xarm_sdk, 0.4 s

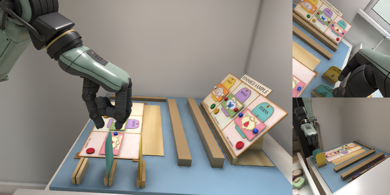R 487 -301 167, 0 0 -100, 94 -33 0, 9, tips 20 36 149, 21 77 150, 8 52 89, -13 48 80. Camera 440 -684 378, 30 88 -37, 95 -31 4
arm.set_servo_cartesian([487.3, -300.9, 167.5, 180.0, 0.2, 70.5])
arm.set_gripper_position(70)
arm.move_thumb(19.7, 35.9, 149.1)
arm.move_index(20.8, 76.6, 150.4)
arm.move_middle(8.2, 52.2, 89.4)
arm.move_ring(-13.3, 48.3, 79.7)

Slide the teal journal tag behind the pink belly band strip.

arm.set_servo_cartesian([487.8, -299.7, 134.9, 180.0, 0.2, 70.5])
arm.set_gripper_position(74)
arm.move_thumb(19.8, 35.7, 149.2)
arm.move_ring(-13.3, 48.3, 79.1)
